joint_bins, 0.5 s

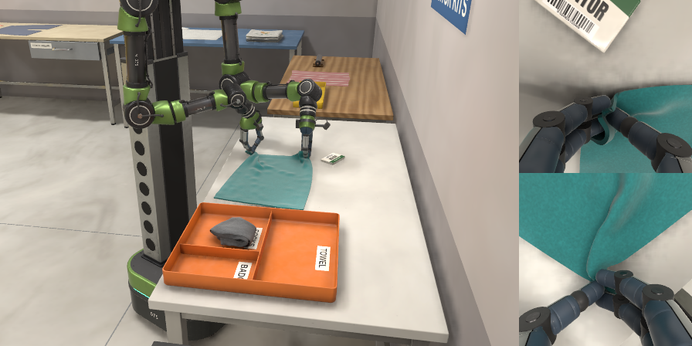R joints -55 -11 111 11 -62 163, 279 97 32, -1 -1 -100, -33 -94 1, 0, tips 0 -10 143, 12 0 145, -12 -4 143. L joints 5 -3 104 37 -84 114, 473 187 32, 0 -1 -100, 46 -89 1, 0, tips 0 9 144, 12 -4 147, -12 -3 146. Torso joints 666. Base. Camera 1372 -1285 762, -55 72 -43, 80 61 0

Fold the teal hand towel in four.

128 127 128 128 130 128 0 128 128 128 128 128 128 128 128 128 128 128 128 128 128 128 0 128 128 128 128 128 128 128 128 128 128 128 128 128
